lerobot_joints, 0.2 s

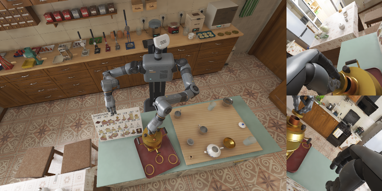R joints -5 73 28 130 73 -75 22, 504 -372 343, 18 3 -98, 97 17 18, 28, tips 17 25 123, 26 69 125, 6 69 124, -13 40 66. L joints 79 26 -46 78 66 -76 16, 665 -75 334, 0 -1 -100, -70 71 -1, 2, tips 17 -38 123, 24 -54 124, 6 -60 125, -14 -43 57. Torso joints 612. Base. Camera 1034 -65 1238, -60 -7 -80, -1 100 -8
{"right_j1.pos": -4.5, "right_j2.pos": 73.1, "right_j3.pos": 28.2, "right_j4.pos": 130.3, "right_j5.pos": 73.4, "right_j6.pos": -74.7, "right_j7.pos": 22.2, "right_grip.pos": 29, "right_thumb_x.pos": 16.7, "right_thumb_y.pos": 24.8, "right_thumb_z.pos": 123.3, "right_index_x.pos": 25.6, "right_index_y.pos": 69.4, "right_index_z.pos": 124.7, "right_middle_x.pos": 5.6, "right_middle_y.pos": 68.9, "right_middle_z.pos": 124.2, "right_ring_x.pos": -13.1, "right_ring_y.pos": 40.0, "right_ring_z.pos": 66.5, "left_j1.pos": 79.1, "left_j2.pos": 25.7, "left_j3.pos": -46.4, "left_j4.pos": 78.3, "left_j5.pos": 66.0, "left_j6.pos": -76.4, "left_j7.pos": 16.2, "left_grip.pos": 3, "left_thumb_x.pos": 16.7, "left_thumb_y.pos": -38.1, "left_thumb_z.pos": 123.4, "left_index_x.pos": 24.1, "left_index_y.pos": -53.7, "left_index_z.pos": 124.3, "left_middle_x.pos": 5.6, "left_middle_y.pos": -60.4, "left_middle_z.pos": 125.1, "left_ring_x.pos": -13.6, "left_ring_y.pos": -43.0, "left_ring_z.pos": 56.6, "t1.pos": 612.5, "forward.pos": 0.0, "left.pos": 0.0, "turn_left.pos": 0.0}

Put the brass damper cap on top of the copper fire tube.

{"right_j1.pos": -4.5, "right_j2.pos": 73.1, "right_j3.pos": 28.2, "right_j4.pos": 130.4, "right_j5.pos": 73.4, "right_j6.pos": -74.7, "right_j7.pos": 22.2, "right_grip.pos": 29, "right_thumb_x.pos": 16.8, "right_thumb_y.pos": 24.9, "right_thumb_z.pos": 123.3, "right_index_x.pos": 25.5, "right_index_y.pos": 68.6, "right_index_z.pos": 124.3, "right_middle_x.pos": 5.6, "right_middle_y.pos": 69.1, "right_middle_z.pos": 124.2, "right_ring_x.pos": -13.2, "right_ring_y.pos": 40.0, "right_ring_z.pos": 65.8, "left_j1.pos": 77.3, "left_j2.pos": 26.3, "left_j3.pos": -47.0, "left_j4.pos": 81.4, "left_j5.pos": 64.1, "left_j6.pos": -75.4, "left_j7.pos": 17.8, "left_grip.pos": 0, "left_thumb_x.pos": 17.8, "left_thumb_y.pos": -53.6, "left_thumb_z.pos": 117.7, "left_index_x.pos": 24.1, "left_index_y.pos": -51.4, "left_index_z.pos": 123.6, "left_middle_x.pos": 5.6, "left_middle_y.pos": -47.4, "left_middle_z.pos": 119.2, "left_ring_x.pos": -13.5, "left_ring_y.pos": -43.1, "left_ring_z.pos": 56.7, "t1.pos": 612.5, "forward.pos": 0.0, "left.pos": 0.0, "turn_left.pos": 0.0}
